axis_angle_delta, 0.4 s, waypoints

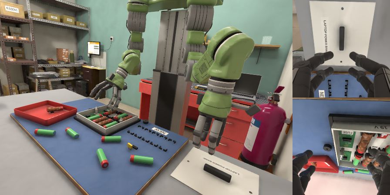R 447 -68 76, 59 -13 -80, 1 99 -16, 115, tips 18 -65 147, 18 66 147, -18 65 147, -18 -65 146. L 471 423 88, 0 0 -100, 100 -2 0, 31, tips 19 24 147, 18 -24 147, -18 -24 146, -18 24 146. Base. Camera 878 488 314, -78 -55 -28, -59 80 9

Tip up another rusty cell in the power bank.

right position: 0.0 -0.2 -2.2; rotation: 0.88 -0.18 0.44 0.5; gripper: 11.5; thumb: 0.0 0.0 0.0; index: 0.0 0.0 0.0; middle: 0.0 0.0 0.0; ring: 0.0 -0.1 0.0
left position: 0.0 0.0 0.0; rotation: 0.19 0.11 0.98 0.5; thumb: 0.0 0.0 0.0; index: 0.0 0.0 0.0; middle: 0.0 0.0 0.0; ring: 0.0 0.0 0.0
base: -0.1 0.0 0.0
